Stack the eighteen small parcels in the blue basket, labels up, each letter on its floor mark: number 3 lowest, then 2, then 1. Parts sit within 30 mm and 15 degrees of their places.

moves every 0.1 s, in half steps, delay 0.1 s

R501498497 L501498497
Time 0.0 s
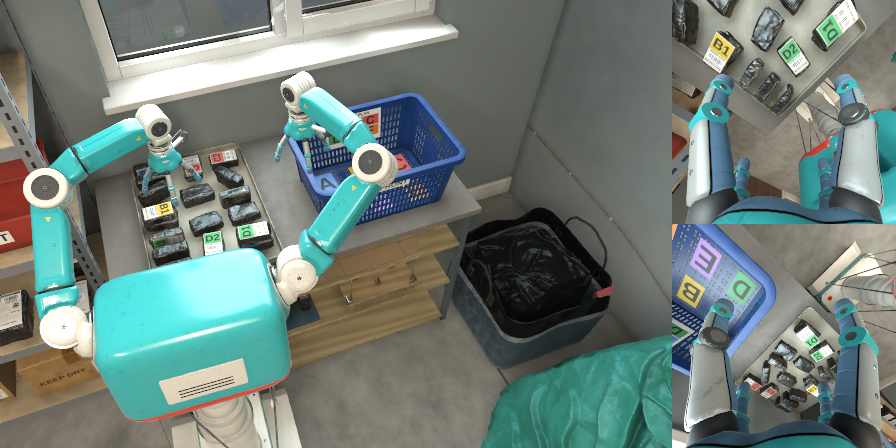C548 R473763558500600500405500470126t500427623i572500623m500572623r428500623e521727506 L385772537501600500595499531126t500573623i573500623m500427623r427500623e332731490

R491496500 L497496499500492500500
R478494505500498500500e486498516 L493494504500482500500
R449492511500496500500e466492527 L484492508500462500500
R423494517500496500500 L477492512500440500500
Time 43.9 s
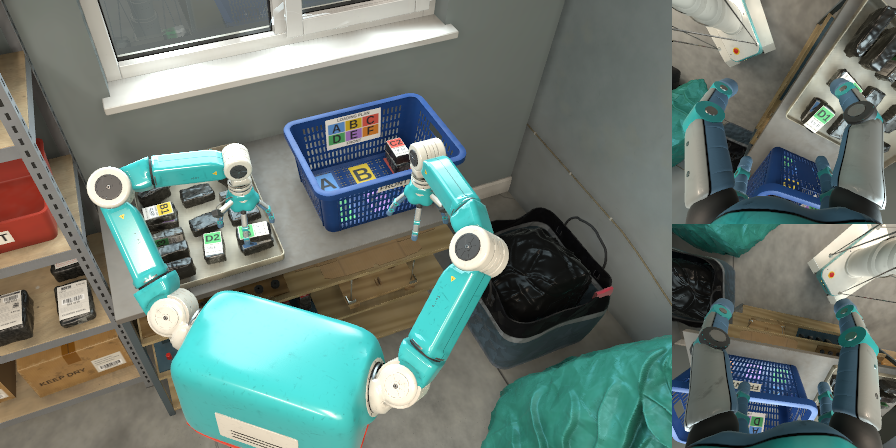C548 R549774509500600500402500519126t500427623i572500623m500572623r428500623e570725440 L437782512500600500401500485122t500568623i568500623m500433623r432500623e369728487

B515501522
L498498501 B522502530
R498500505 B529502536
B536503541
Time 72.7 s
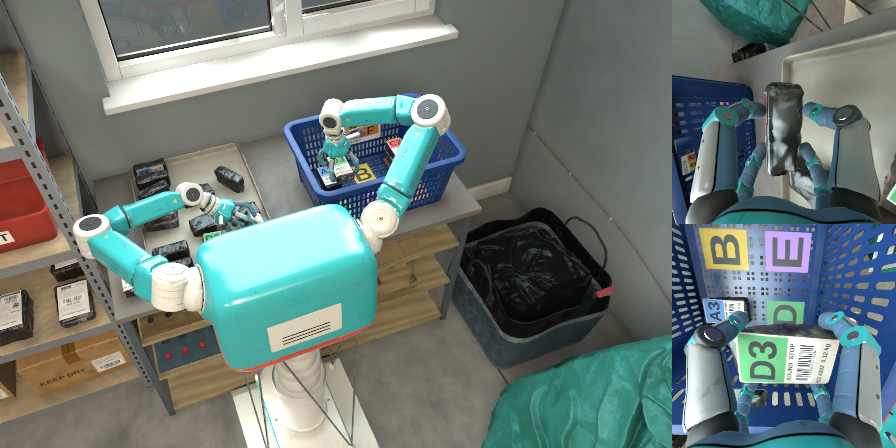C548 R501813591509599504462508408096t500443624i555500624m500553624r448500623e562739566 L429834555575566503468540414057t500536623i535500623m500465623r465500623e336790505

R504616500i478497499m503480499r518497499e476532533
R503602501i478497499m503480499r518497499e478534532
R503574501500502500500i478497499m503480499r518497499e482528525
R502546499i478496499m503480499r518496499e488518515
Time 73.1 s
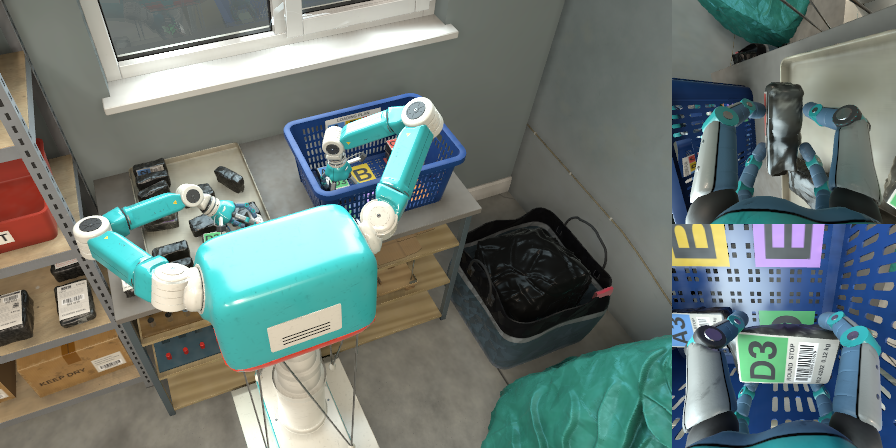C548 R501836592510599504460507408096t500443624i555500624m500553624r448500623e557746573 L429834554575566503468540414057t500536623i535500623m500465623r465500623e336790505

R501518497i478496499m503481499r518496499e495508507
Ri478496499m503481499r518496499
Ri478496499m503481499r518496499
Ri478496499m503481499r518496499
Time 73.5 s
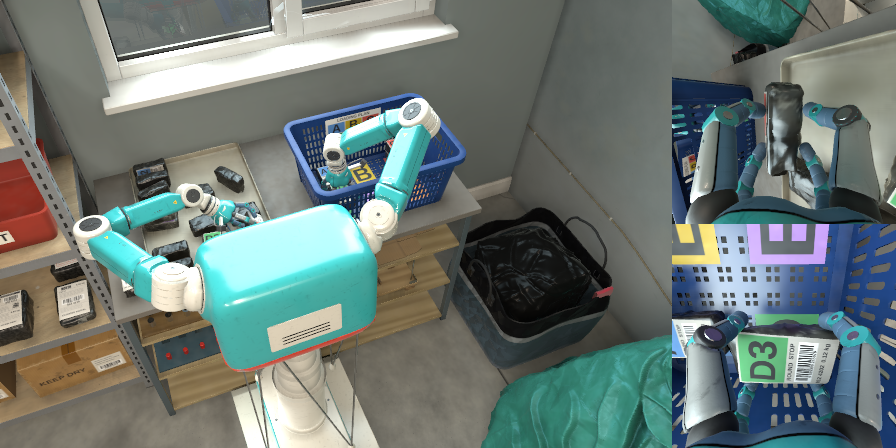C548 R501839592510599504460507409096t500443624i555500624m500553624r448500623e556747574 L429834554575566503468540414057t500536623i535500623m500465623r465500623e336790505

Ri478496499m503481499r518496499
Ri478496499m503481499r517496499
R502506499501500502500i477496499m503481499r517496499 L500504500
R503522501501504502500t501511501i477496499m503481499r517496499 L500518500
R504538500499506503500t501511501i477496499m503481499r517496499 L502530499502500499500
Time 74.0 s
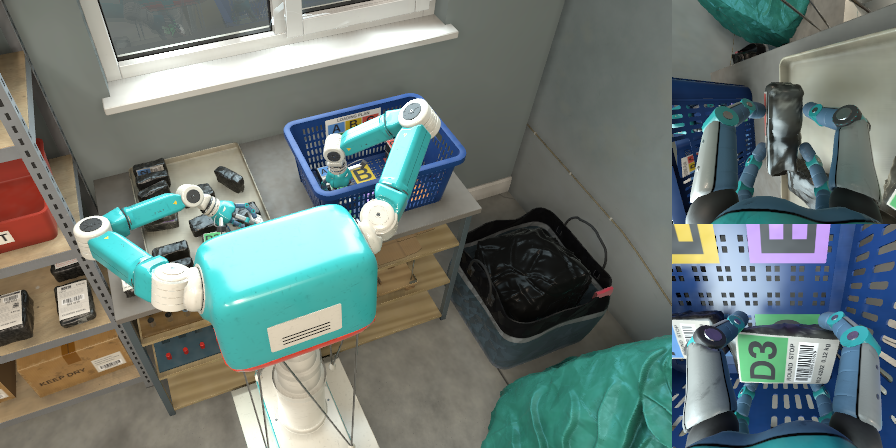C548 R502841592509600504459507409096t500443624i555500624m500553624r448500623e556748575 L429836554575566503468540414057t500536623i535500623m500465623r465500623e336791505

R504548500499504503500i477496499m504481499r517496499 L502536499e503546494
R504542500501504502500i477496499m504481499r517496499 L502532499e505550493
R502526499501502502500i477496499m504482499r517496499 L499520498e503534494
R502510499i477496499m504482499r517496499 L499508498e503516496
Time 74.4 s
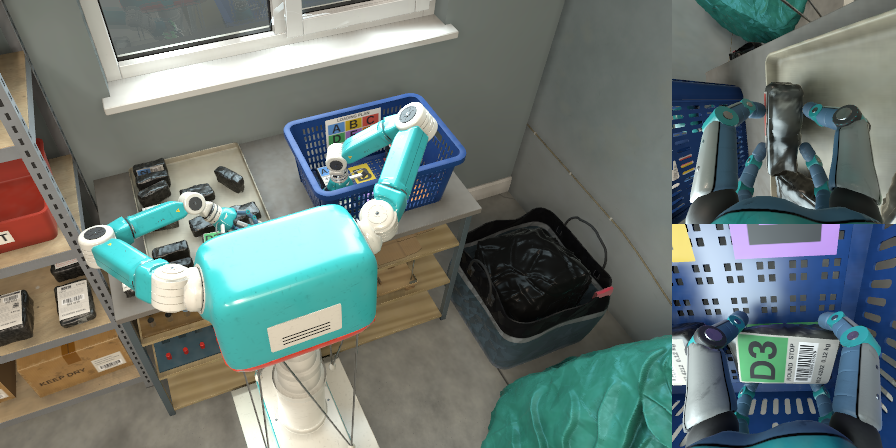C548 R502851592507600503456506410096t500443624i555500624m500553624r448500623e555753577 L429844555575566503468540414057t500536623i535500623m500465623r465500623e337800504

Rt501512500i477495499m504482499r517495499 Le502508499
Rt501512500i477495499m504482499r517495499
Ri477495499m504482499r517495499
Ri477495499m504482499r517495499
Rt500506500i488498500m502491500r509498500 Lt500493499i490499498m499510498r511499498
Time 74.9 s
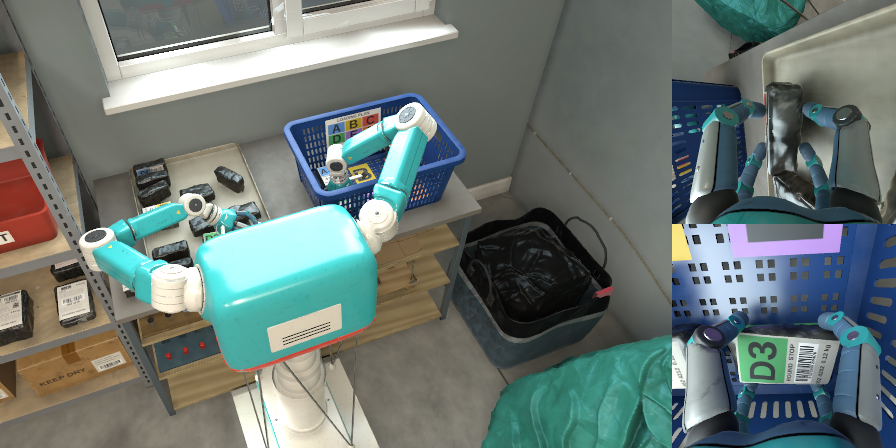C548 R502851592507600503456506410097t500443624i555500623m500554623r447500623e554753577 L429844555575566503468540414058t500536623i535500623m500465623r464500623e337801503

R502498499t500500501i500500501m500499500r501500500 Lt500501500i499500500m500501500r501500500
Rt500498500i501500500m500501500r499500500 L499496498t500502500i501500500m500499500r499500500
Rt500497500i502500500m500502500r497500500 L499494498t500503500i502500500m500498500r498500500
R501492497t500497500i503500500m500504500r496500500 Lt500503500i503500500m500497500r497500500
R501482497t500493500i508500500m500509500r490500500 L499496498t500507500i509500500m500492500r492500500
R501460497t500486499i517500499m500519499r482500500 L498496496t500516500i518500500m500482500r482500499
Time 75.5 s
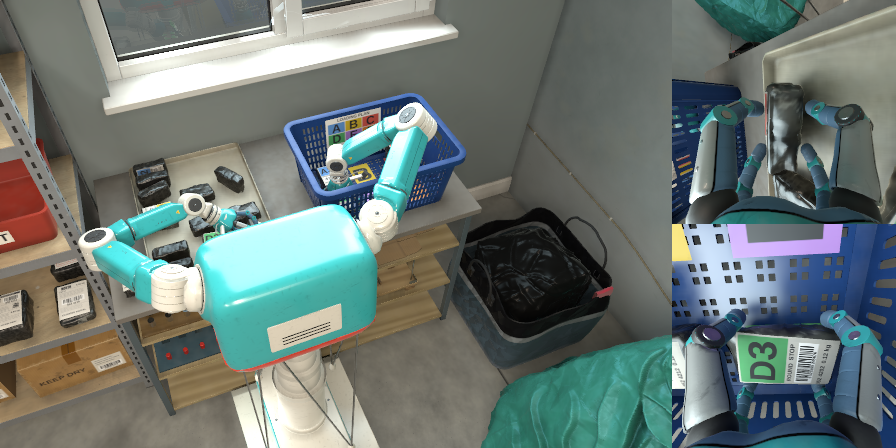C548 R502850592507600503456506410104t500439624i559500624m500557623r443500623e555752577 L429844555575566503468540414065t500540623i538500623m500462623r461500624e337800503

R499434498i514500499m500515499r485500499e514468479 L495494496t500516500i518500500m500482500r481500499
R499410498t500493499i508500499m500509499r491500499e519458472 L489488492m500487500r487500500e494504488
R498390496500498500500t500499500i501500500m500501500r498500500e525458466 L477480490r495500500e486508478
R497378495e526460464 L466468491497496504500e483496475
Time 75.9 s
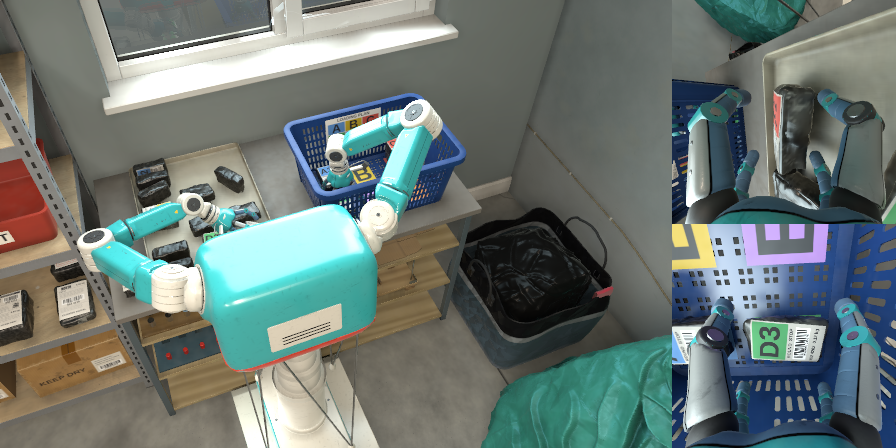C548 R502835592507600504457507410126t500427623i573500623m500573623r427500623e560744571 L427842554575566503468540414098t500556623i556500623m500444624r443500623e335801500

R495372496498498501500e522462464 L457456500492488506500e481472481
R493374495498494501500e513464468 L459450521483474511500
R486380490497490499500e500466475 L468452546473458518500
R467396481497478499500 L476456567468444521500
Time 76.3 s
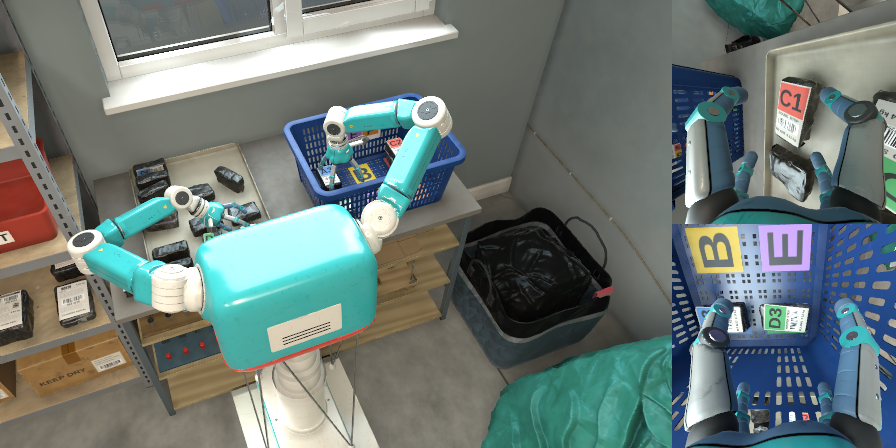C548 R501808591507600504460506409126t500427623i573500623m500572623r427500623e563736564 L418833556570571507479530407100t500557623i557500623m500443624r443500623e333791500

R444420471497464499500 L481462580466434522500
R420450458496450500500 L484466585469428518500
R401478448494438501500 L484472585473424518500
R391494442495430503500e412480521 L484476585477422516500
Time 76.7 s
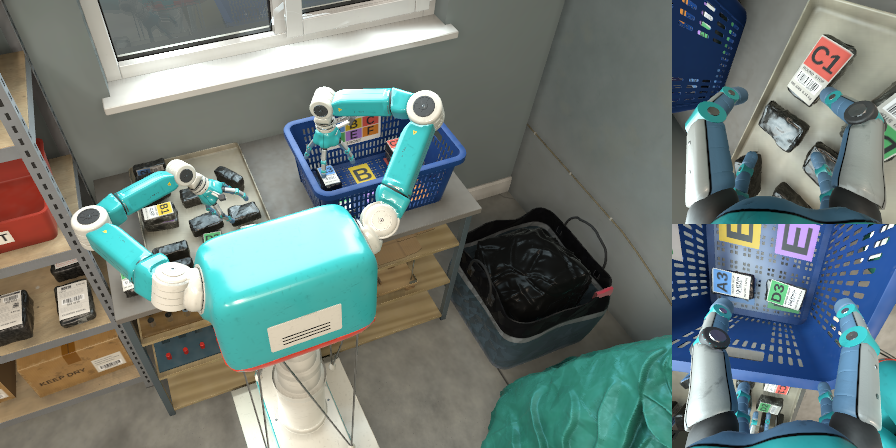C548 R487793584506600503490503401126t500427623i573500623m500572623r427500623e551730566 L413826574551584519525506403100t500557623i557500623m500443624r443500623e340778511

R388500441496428502500e404486519 L484480587481420512500
R391508442496430502500e401496518 L486484586489418508500
R394522445495432503500e402508520 L485488584493418508500
R403540449496438505500 L485492584498418505500
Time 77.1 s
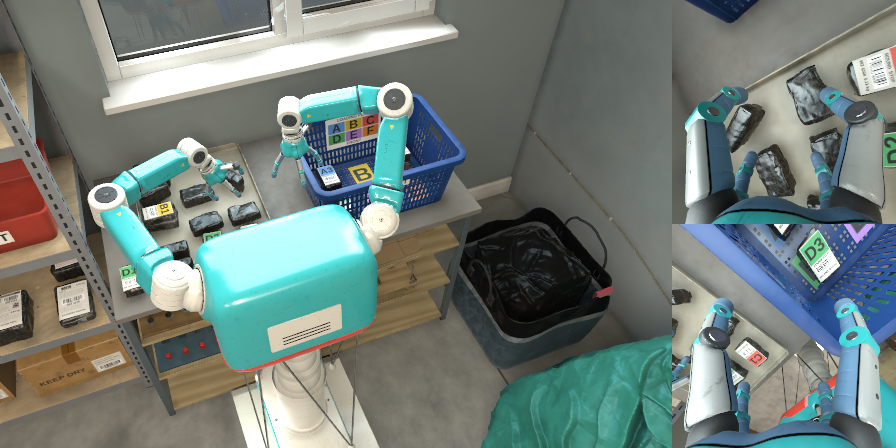C548 R462795571504600502542500409126t500427623i573500623m500572623r427500623e529729570 L409823594528591532575500434100t500557623i557500623m500443624r443500623e352770521

R412562453497444504500 L486496586503418501500
R421580457499450503500 L486502582508420498500
R428590461499454503500 L488506576512426498500
R434592464499458503500 L490508559512442498500
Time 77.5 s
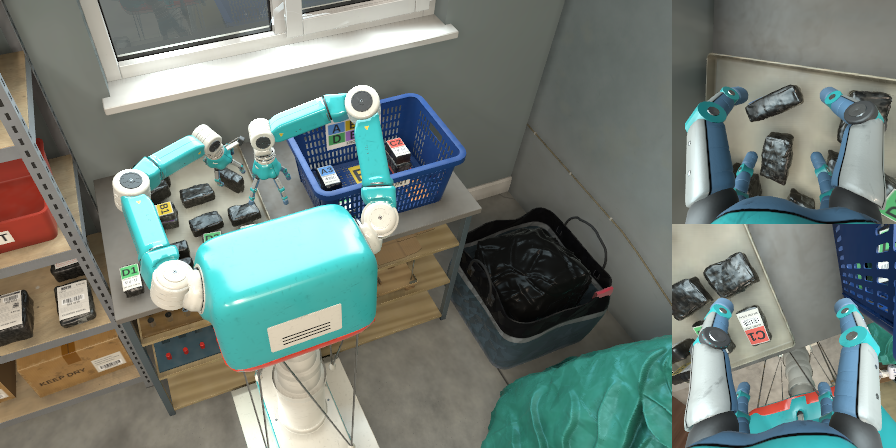C548 R443810561502600501575499434126t500427623i573500623m500572623r427500623e509738574 L405823613504590544599501489100t500557623i557500623m500443624r443500623e367768529

R440586468499462503500 L494506539510462497500
R450568474499468503500 L496502522506478499500
R467546481501478502500 L499500507
R483524489501488502500e477512494 L502498499502498499500
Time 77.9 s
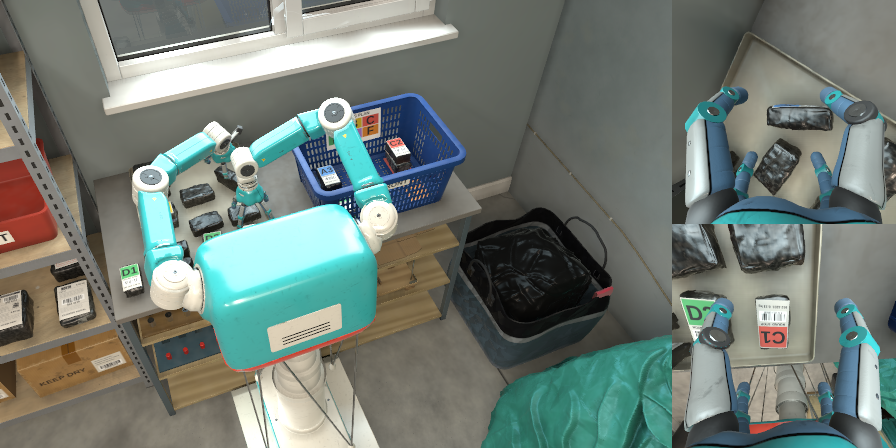C548 R431827555501600500590499457126t500427623i573500623m500572623r427500623e496748574 L403825621493587548599500515100t500557623i557500623m500443624r443500623e373770532

R493508495
hold
L502496499
hold
